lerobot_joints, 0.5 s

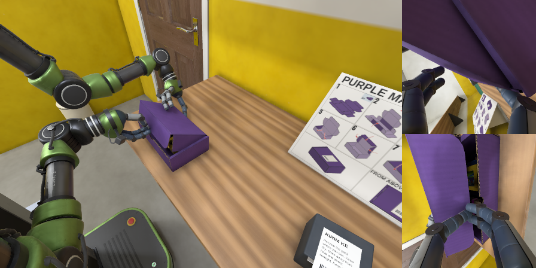R joints -75 -16 111 -90 -78 -94, 379 36 933, 76 -4 -64, -64 4 -77, 0, tips 0 -3 143, 12 3 146, -12 3 145. L joints 4 17 77 42 -93 -138, 526 65 917, -44 -85 -30, 60 -3 -80, 86, tips 0 51 145, 12 -52 147, -12 -52 146. Torso joints 661. Base. Camera 247 -448 1371, 42 56 -71, 78 -63 -3
{"right_j1.pos": -75.3, "right_j2.pos": -16.1, "right_j3.pos": 110.8, "right_j4.pos": -89.6, "right_j5.pos": -78.1, "right_j6.pos": -94.4, "right_grip.pos": 0, "right_thumb_x.pos": 0.0, "right_thumb_y.pos": -3.3, "right_thumb_z.pos": 142.9, "right_index_x.pos": 11.5, "right_index_y.pos": 3.2, "right_index_z.pos": 145.6, "right_middle_x.pos": -11.5, "right_middle_y.pos": 3.3, "right_middle_z.pos": 145.5, "left_j1.pos": 4.0, "left_j2.pos": 17.3, "left_j3.pos": 77.3, "left_j4.pos": 41.9, "left_j5.pos": -93.0, "left_j6.pos": -138.2, "left_grip.pos": 68, "left_thumb_x.pos": 0.0, "left_thumb_y.pos": 51.3, "left_thumb_z.pos": 145.4, "left_index_x.pos": 11.5, "left_index_y.pos": -52.0, "left_index_z.pos": 146.9, "left_middle_x.pos": -11.5, "left_middle_y.pos": -52.0, "left_middle_z.pos": 146.3, "t1.pos": 661.0, "forward.pos": 0.0, "left.pos": 0.0, "turn_left.pos": 0.0}

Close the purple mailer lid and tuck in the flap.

{"right_j1.pos": -74.2, "right_j2.pos": -16.2, "right_j3.pos": 107.8, "right_j4.pos": -90.1, "right_j5.pos": -76.6, "right_j6.pos": -91.3, "right_grip.pos": 0, "right_thumb_x.pos": 0.0, "right_thumb_y.pos": 5.7, "right_thumb_z.pos": 138.5, "right_index_x.pos": 11.5, "right_index_y.pos": -5.8, "right_index_z.pos": 141.7, "right_middle_x.pos": -11.5, "right_middle_y.pos": -4.7, "right_middle_z.pos": 141.5, "left_j1.pos": 4.9, "left_j2.pos": 8.3, "left_j3.pos": 88.8, "left_j4.pos": 45.0, "left_j5.pos": -81.8, "left_j6.pos": -149.6, "left_grip.pos": 67, "left_thumb_x.pos": 0.0, "left_thumb_y.pos": 49.0, "left_thumb_z.pos": 146.5, "left_index_x.pos": 11.5, "left_index_y.pos": -51.8, "left_index_z.pos": 147.1, "left_middle_x.pos": -11.5, "left_middle_y.pos": -52.3, "left_middle_z.pos": 146.3, "t1.pos": 660.9, "forward.pos": 0.0, "left.pos": -0.1, "turn_left.pos": 0.0}
